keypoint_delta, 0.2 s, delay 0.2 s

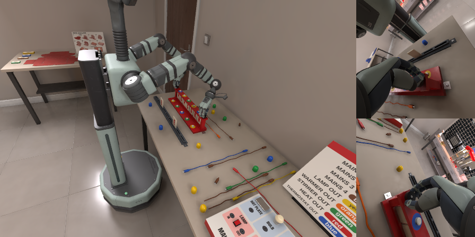R 205 588 839, 1 100 1, -66 1 -75, 19, tips 14 22 105, 19 54 105, 5 52 104, -8 36 47. L 26 594 1239, 1 100 0, 57 0 82, 0, tips 23 -38 99, 20 -45 103, 5 -53 102, -8 -34 49. Base. Camera 714, 4 60 80, 100 -7 0

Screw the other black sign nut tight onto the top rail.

R501500500489500491509499514t503506499i500496499m500498499r500499500 L505498497501500501501500501t495501502i498503500m500502501r500499500 B500500500
